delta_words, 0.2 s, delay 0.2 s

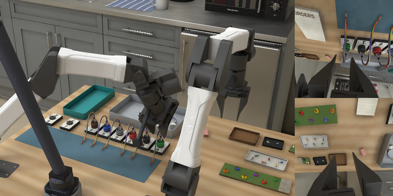R 262 654 1106, -1 100 -3, -95 0 31, 45. L 41 702 1078, 32 83 46, -82 1 57, 39. Camera 778, 0 47 88, 100 -1 0

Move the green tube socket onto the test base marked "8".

L right 12 down 35 away 19 tipright 1 close 3
